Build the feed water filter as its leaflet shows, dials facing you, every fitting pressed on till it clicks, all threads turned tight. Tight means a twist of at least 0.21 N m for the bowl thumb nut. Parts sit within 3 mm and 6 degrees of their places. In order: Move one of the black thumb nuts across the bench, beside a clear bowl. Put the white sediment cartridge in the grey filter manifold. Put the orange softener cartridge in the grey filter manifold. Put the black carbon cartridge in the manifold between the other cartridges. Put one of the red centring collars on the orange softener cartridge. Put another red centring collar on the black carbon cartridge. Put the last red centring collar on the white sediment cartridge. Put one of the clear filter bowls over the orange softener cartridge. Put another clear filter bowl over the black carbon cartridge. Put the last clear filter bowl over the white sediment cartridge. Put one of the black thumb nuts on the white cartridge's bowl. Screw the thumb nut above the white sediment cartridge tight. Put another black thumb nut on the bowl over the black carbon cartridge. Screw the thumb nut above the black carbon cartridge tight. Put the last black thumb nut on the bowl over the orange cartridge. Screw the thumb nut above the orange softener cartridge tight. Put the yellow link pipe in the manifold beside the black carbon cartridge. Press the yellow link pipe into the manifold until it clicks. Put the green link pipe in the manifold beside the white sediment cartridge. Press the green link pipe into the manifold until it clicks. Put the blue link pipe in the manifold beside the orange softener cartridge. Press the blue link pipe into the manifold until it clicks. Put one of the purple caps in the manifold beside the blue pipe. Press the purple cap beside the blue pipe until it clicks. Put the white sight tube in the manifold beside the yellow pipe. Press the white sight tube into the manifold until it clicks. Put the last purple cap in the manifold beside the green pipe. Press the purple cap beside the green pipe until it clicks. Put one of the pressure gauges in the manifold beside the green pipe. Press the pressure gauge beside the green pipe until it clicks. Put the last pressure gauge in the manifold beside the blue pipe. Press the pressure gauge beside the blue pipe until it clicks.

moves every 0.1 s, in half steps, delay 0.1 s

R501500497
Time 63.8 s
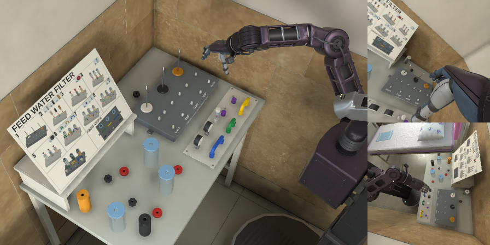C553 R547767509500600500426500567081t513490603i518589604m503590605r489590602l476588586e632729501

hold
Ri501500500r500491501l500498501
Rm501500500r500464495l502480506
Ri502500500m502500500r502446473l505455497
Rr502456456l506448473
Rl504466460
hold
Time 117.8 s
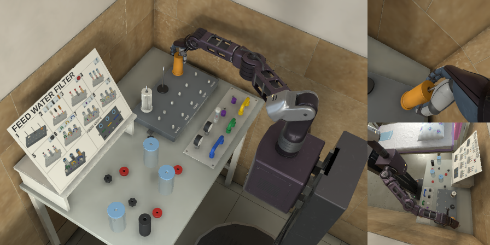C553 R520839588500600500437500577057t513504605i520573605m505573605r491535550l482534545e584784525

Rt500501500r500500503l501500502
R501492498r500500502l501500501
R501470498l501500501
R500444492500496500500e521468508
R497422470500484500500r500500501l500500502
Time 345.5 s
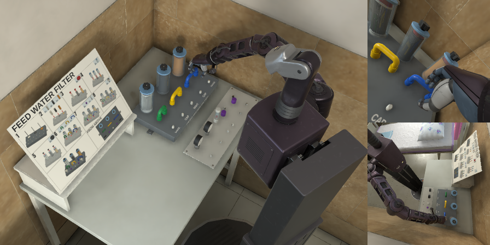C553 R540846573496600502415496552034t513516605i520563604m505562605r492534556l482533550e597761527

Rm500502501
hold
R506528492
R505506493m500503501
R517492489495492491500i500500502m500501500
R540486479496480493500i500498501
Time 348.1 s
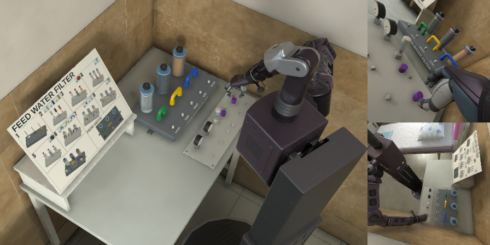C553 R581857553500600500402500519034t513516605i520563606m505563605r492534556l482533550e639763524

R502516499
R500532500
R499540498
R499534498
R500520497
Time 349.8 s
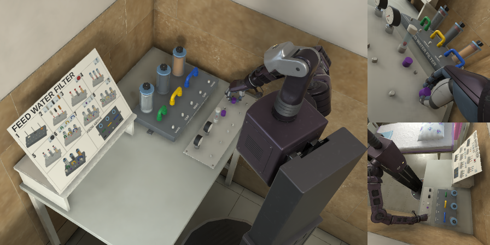C553 R582865553500600500402500519018t513523605i520552606m505555605r492534556l482533550e637770522

Rm500496501
Rt500503500i499498500m500499500
Rt501509498i499496498m500499498r500500499l501500499
Rt501511497i499495498m500499498r500500497l501500498
R499486498t500509498
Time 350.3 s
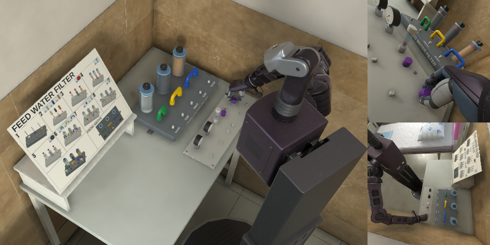C553 R582865553500600500402500519016t513523605i520550606m505553606r492534556l482533550e637770522

R496466498i499495499m500496499l500500498
R478450505r500500498l500500498
R448446515t501508498r500500498
R421450524r500500498l501500498
R408460528t502509498r500500498
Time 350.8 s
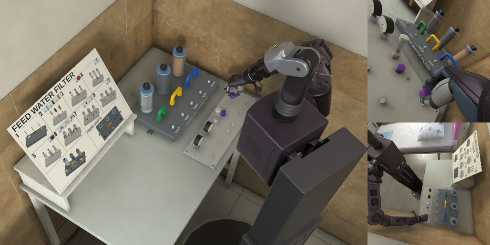C553 R577857555500600500402500519015t512524605i520549606m505553605r492534552l482533547e635763525

R405468527l500501498
R404472526r500501498
R405474515i499495498
R409474498t501510497m500496498l500501499
R431490483r500501499
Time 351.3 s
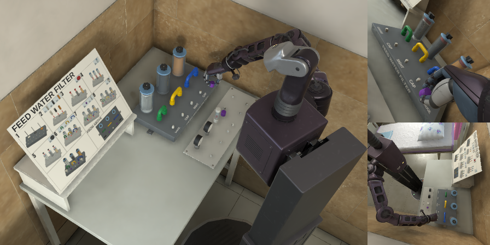C553 R554848562500600500402500519014t513524605i520549606m505553605r492534549l482534545e614759529

R462514480l500501499
R487526482r500501499
R498516488
Rm500495499r500501499l500500499
Ri499494498
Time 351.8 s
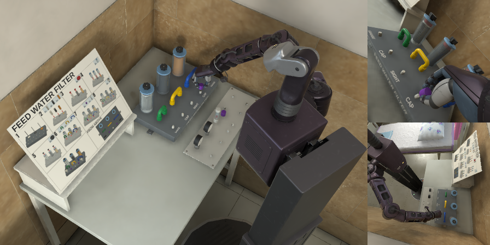C553 R544850558500600500402500519014t513524604i520549605m505553605r492535548l482535544e606760528

hold
R500500497
R502506496503500497500
R502512493507500496500
R499518493
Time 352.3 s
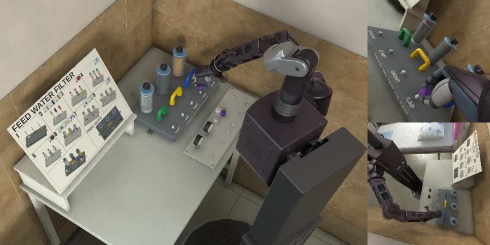C553 R544851558500600501402500519014t513524604i520549605m506553606r492536547l481535543e606760528

R500522494503500497500
R500524497
R499522498
R500516497
hold
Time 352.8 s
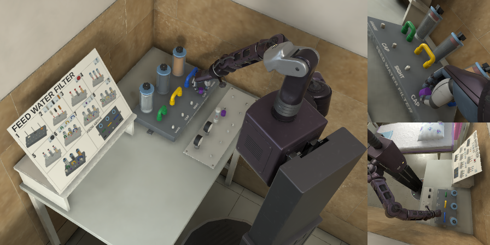C553 R544857558502600503402502519014t513524604i520549605m506553606r492536547l481535543e604765527

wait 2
Rt500508498i499497499m499496498
Rt500503500i500499500m500499500
Rt500499500i500501500m500501500
Rt500497500i500503500m501503500
Rt500495500i500505500m500505500
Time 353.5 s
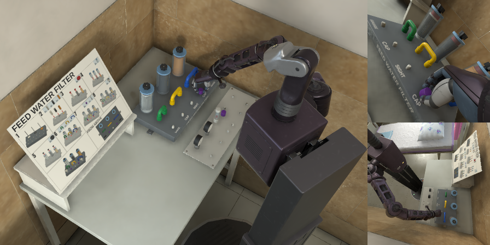C553 R544857558502600503402502519016t512523605i520550606m505553606r492536547l481535543e604765527

R499498498t500490500i501514500m500510500r500500501l500499503
Rt500494500i500512500m500508500r500497503
Ri499507500m500505500r500498505l501498505
Rm500501500r500499503l500500503
Rr500500502l500500502
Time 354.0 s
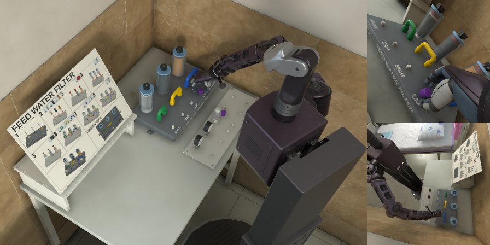C553 R544857558502600503402502519035t512515605i520563606m506563605r492534550l482534546e604765527

Rr500500502l500500501
Rt500501500l500500501
R500496497
R503480497r500500502l501500501
R510464497l501499501
R523468493497500503500
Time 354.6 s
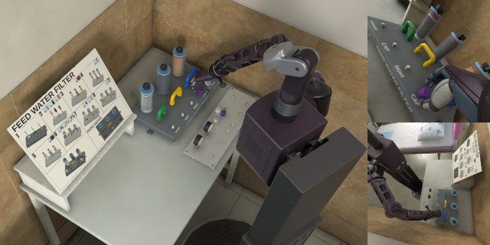C553 R545855558502600504402502519034t512516605i520562606m506563605r492534554l482533549e604764527

R538486492494500505500
R530502493494500505500
R515512496
R503520497
R500526497
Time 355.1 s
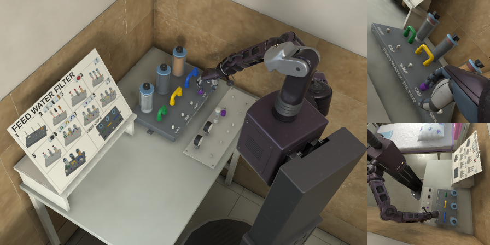C553 R550854557499600500402499519033t512516605i520562605m506562605r492534555l482533550e612763528

R507536496
R512546495
R513546497498500494500i501502501
Ri501502501
Rm499501502
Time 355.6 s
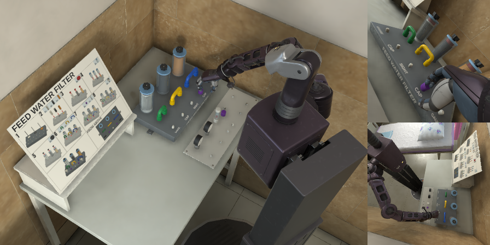C553 R550854557496600501402496519034t512516605i520562604m506562604r492534555l482533550e613766527

Ri501502502
R512544495
R510532497m499502503
R507508496i501503502
R507492486497492490500i501503502
R507478471499482493500
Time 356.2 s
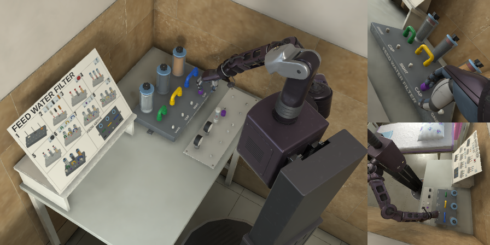C553 R551854557497600501402497519035t512516605i520563606m505564605r492534555l482533550e613765528

R510468453499472496500i500499500
R514464442500466497500i499498499m500499499
R518468438502462499500e532476504
R518472441500462500500m501499499
R518474443500462500500
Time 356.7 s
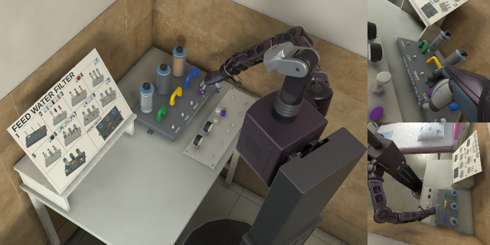C553 R554848546500600501400500495034t512516605i520563606m505563606r492534555l482533550e618756530

R518474441499462498500
R517474439499464498500
R518478441499464498500
R516486447500468500500
R512496458498474501500
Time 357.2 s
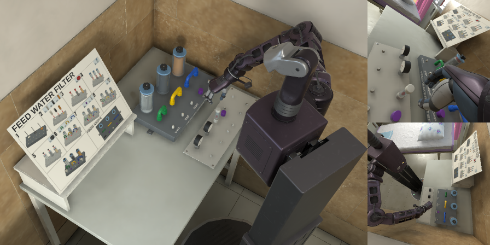C553 R559841530500600501408500461034t512516605i520563606m506563606r492534555l482533550e624750530

R508502472498482501500
R503502485499492498500
hold
hold
hold
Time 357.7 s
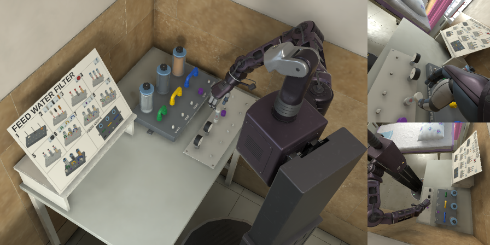C553 R561841526500600500413500451034t512516605i520563606m506563606r492534555l482533550e625750530

R501516502
R504534502
R503540500
R499534498
R499520498
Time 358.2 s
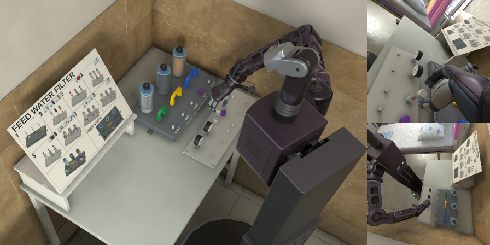C553 R561847526500600500412500452034t512516605i520563606m506563606r492534555l482533550e624756529

hold
hold
hold
Rt500505500i500494500m500494500
hold
Rt500505500i500494500m500494500
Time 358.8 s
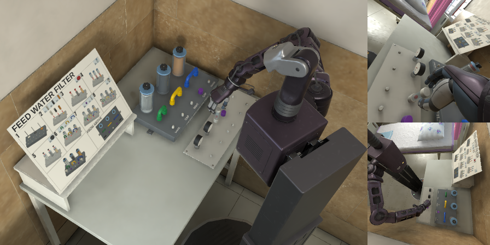C553 R561849526500600500412500452029t512518605i520560606m506560606r492534555l482533550e624757529

Rt500505500i500494500m500494500
Rt500505500i500494500m500494500
Rt500505500i500494500m500494500
Rt500503500i500494500
Ri500498499m500498499
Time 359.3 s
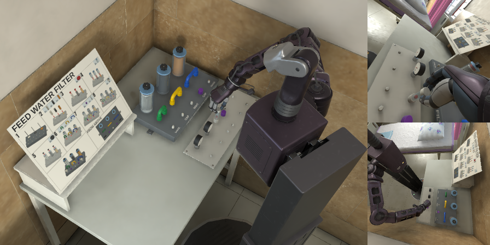C553 R561849526500600500412500452016t513523605i520552606m506552606r492534555l482533550e624757529

Rt501508498i500497499m499496498
Rt501512496i499496498m499495497r500500497l500500498
R499488498l501500498
R499468498t501511497i499494498m500494498
R485450504r500500498l501500498
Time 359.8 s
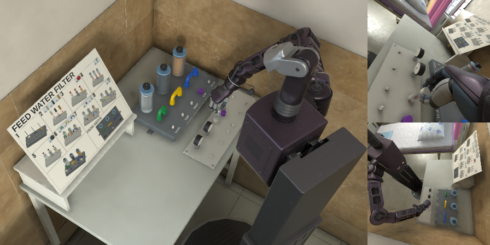C553 R561848526500600500412500452014t513525604i520551606m505552605r492534553l482533548e624756529

R464440517r500500498
R440442532500498500500
R425456542r500500498l500500498
R418472545
R418482545
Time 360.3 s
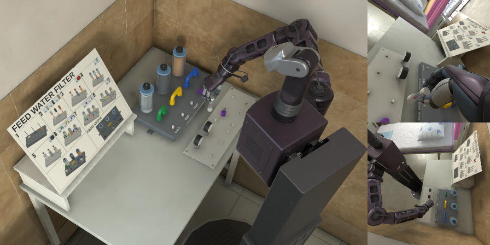C553 R551836532500600500413500451014t513525605i520551605m505551606r492534551l483533546e617749530

R427492538501500502500r499501498l500501499
R445502528
R466508516
hold
Rr500501499l500501499
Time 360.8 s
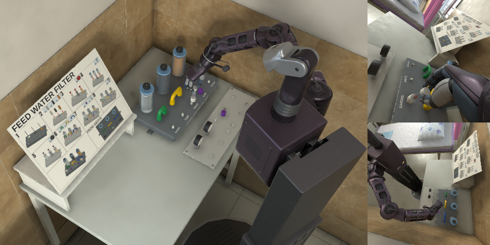C553 R535834541500600500413500451014t513525605i520551605m505551606r491534548l482534544e602754529

hold
hold
R500508500
R501516502501500502500
R500520500
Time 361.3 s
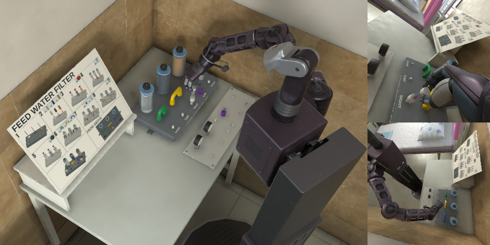C553 R535835542499600500413500451014t513525605i520551605m505551606r492535547l482535543e602755529

R500520500
R500522497
R500522497
R499514496
hold
